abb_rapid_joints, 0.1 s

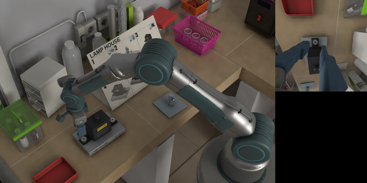R joints -35 49 85 -10 40 145, 584 358 143, 16 -3 -99, 97 -21 16, 35. Torso joints 261. Camera -258 677 1328, 53 -39 -75, -60 -80 0
MoveAbsJ [-35.3,48.7,85.3,-10.1,39.9,144.8], vmax, fine, tool0;
g_MoveTo 35.0;
Set_torso [261.2];

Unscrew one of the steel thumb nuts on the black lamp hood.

MoveAbsJ [-35.4,53.0,85.6,-11.3,35.0,146.2], vmax, fine, tool0;
